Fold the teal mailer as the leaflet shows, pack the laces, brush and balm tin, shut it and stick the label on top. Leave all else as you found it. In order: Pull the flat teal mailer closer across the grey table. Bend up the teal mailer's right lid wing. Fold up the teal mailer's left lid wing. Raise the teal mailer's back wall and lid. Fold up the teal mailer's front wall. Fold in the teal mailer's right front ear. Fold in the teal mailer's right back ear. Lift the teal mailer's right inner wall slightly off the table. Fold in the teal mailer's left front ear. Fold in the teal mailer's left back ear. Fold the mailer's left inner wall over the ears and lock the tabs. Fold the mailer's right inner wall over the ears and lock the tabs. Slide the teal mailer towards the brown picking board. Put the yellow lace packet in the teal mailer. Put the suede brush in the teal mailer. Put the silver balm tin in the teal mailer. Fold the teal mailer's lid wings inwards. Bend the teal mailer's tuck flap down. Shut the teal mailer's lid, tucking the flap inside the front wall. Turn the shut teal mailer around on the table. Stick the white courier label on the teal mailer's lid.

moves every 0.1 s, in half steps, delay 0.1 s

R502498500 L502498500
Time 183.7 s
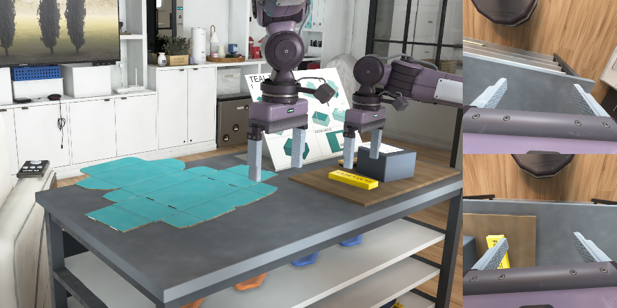C516 R582590548500600500432500427109e667549519 L525574474500600500432500427110e531476406

B501502500
B504508498
B507517496
B511526495
B514533493
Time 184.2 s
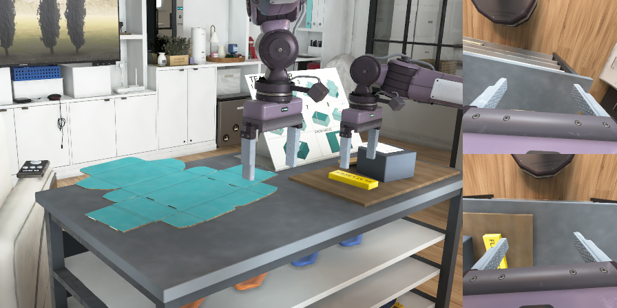C516 R580590547500600500431500427109e664549518 L522574474500600500431500427110e527476406

B517540492
B520545491
B522550490
B523552488
B524555488
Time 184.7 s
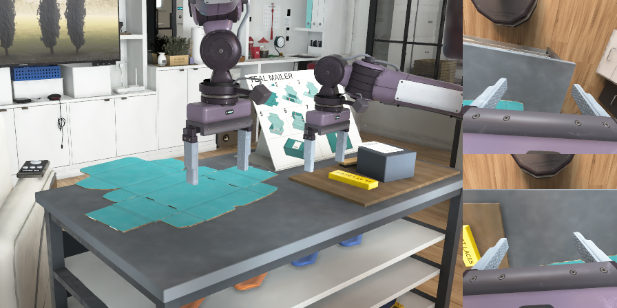C516 R559590539500600500429500430109e643549508 L499574468500600500429500430110e502476400

L504498499 B524555488
B524555489
B523553489
B521550489
B519545490
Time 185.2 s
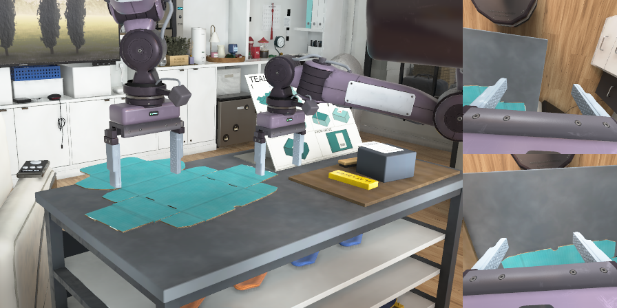C516 R529590530500600500426500433109e614549495 L466574461500600500426500433110e469476394

B518540492
B515534493
B512527494
B508519496
B504511498
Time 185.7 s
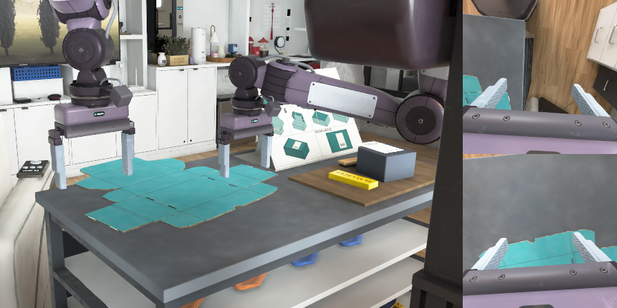C516 R512590525501600500424500435109e595549487 L446574458500600500424500435110e446476391

hold
hold
hold
hold
hold
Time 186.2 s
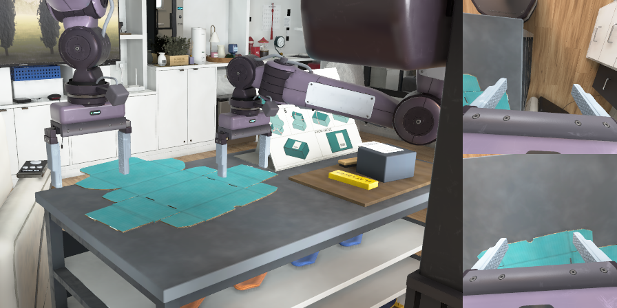C516 R512590525500600500423500436109e592549486 L446574458500600500423500436110e443476390

hold
hold
hold
hold
hold
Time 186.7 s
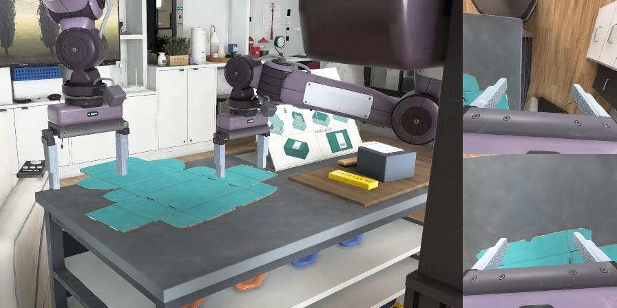C516 R510590525500600500423500436109e592549486 L445574458500600500424500436110e443476390

hold
R493498508504500501500
R478498521511498506500
R463498536518496508500
R448496554525496513500
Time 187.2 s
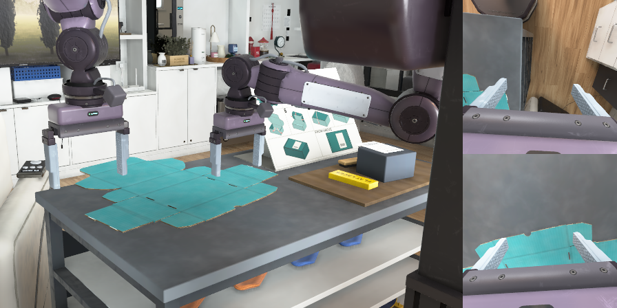C516 R507590528498600506424502435109e591549489 L445574458500600500424500436110e443476390

R434492567532496518500
R424490577535494523500
R419486584536492525500e483470583
R421482590534490528500e485460595
R431482598528488529500e487452595
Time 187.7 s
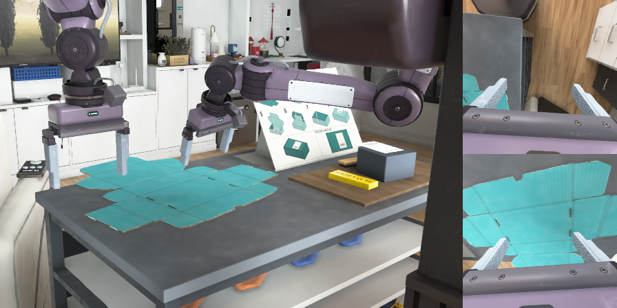C516 R489588546481593533426509433109e587544506 L445574458500600500424500436110e443476390

R444482604522488528500e489444592
R461480608517490525500e492436589
R483480614510492520500e495430583
R504478618503496516500e499428574
R522476616497500513500e501428565
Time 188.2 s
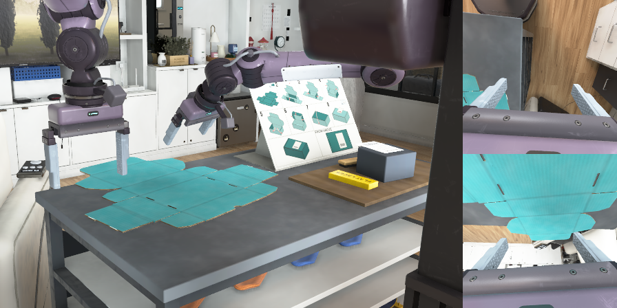C516 R475583579457577548431506428109e586528531 L445574458500600500424500436110e443476390

R535474609494502511500e505432554
R543470599492504510500e507438543
R546470582491508506500e505448534
R540474563493508504500e501460522
R529482543495506503500e499474513
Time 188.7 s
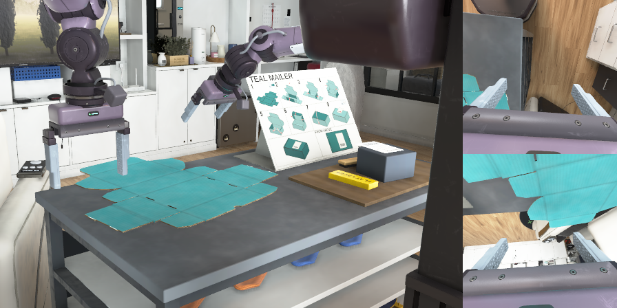C516 R484576606452576545428495431109e588511545 L445574458500600500424500436110e443476390

R519488523e495484507
hold
R504498499
hold
hold
hold
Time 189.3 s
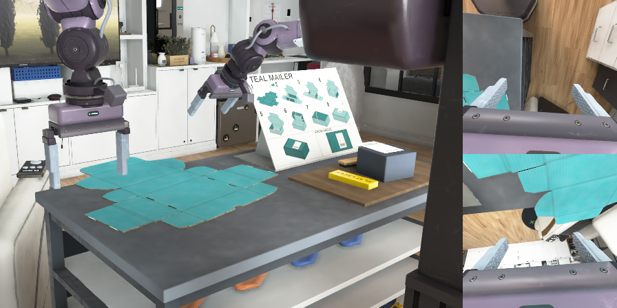C516 R487574610452576544427494432109e590507548 L445574458500600500424500436110e443476390

hold
R505498497
hold
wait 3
L496498509502502502500
L484498532506504507500
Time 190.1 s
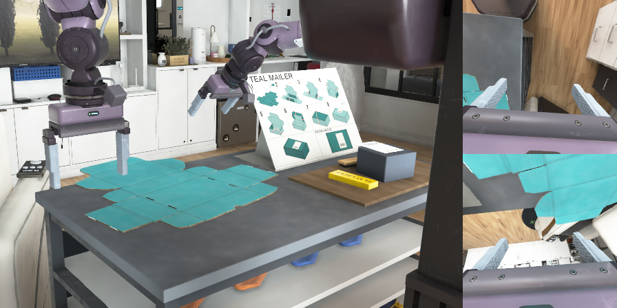C516 R488574610453576545427494432109e590507548 L445574458500600500424500436110e443476390

L473496565511508512500
L463492598516510517500e491518555
L459488627523512520500e493530565
L464484651527512523500e495532575
L470478668530510524500e502542589
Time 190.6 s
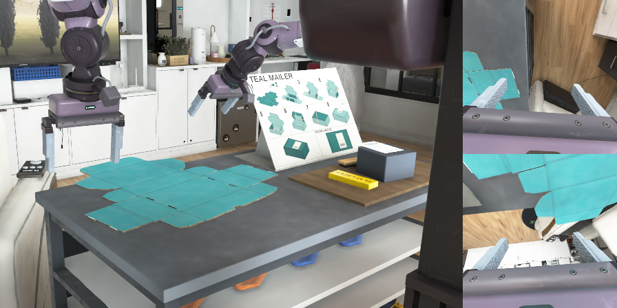C516 R488574610453576544427494432109e590507548 L437573479489599513419498442110e441480401

L481476675531508522500e509550590
L493476671530504518500e519560590
L502480659530498514500e529566588
L511488639526492509500e536562582
L515500613522488506500e542564573
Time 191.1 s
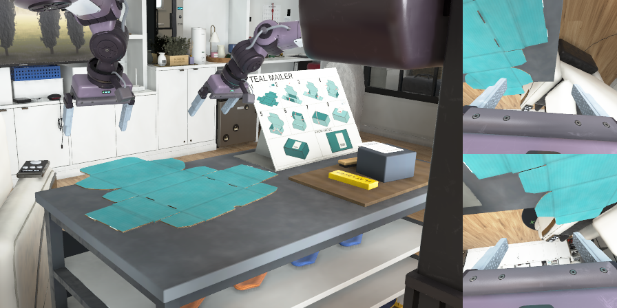C516 R488574610453576544427494432109e590507548 L432568526473588539416499445110e445493424

L518510588515486503500e548564564
L519520561510486498500e548556553
L519524541505486497500e542542542
L517524523504488497500e533530532
L513516512502492498500e523518522
